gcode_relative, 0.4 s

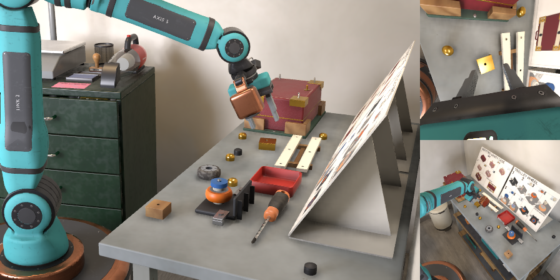R 475 483 879, 26 31 -91, 77 50 40, 57. Camera 1403 -650 1329, -67 67 -33, 70 71 1

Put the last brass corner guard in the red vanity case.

G91 G1 X-0.1 Y-0.4 Z-1.2 A0.5 B0.0 C0.1 S57.3
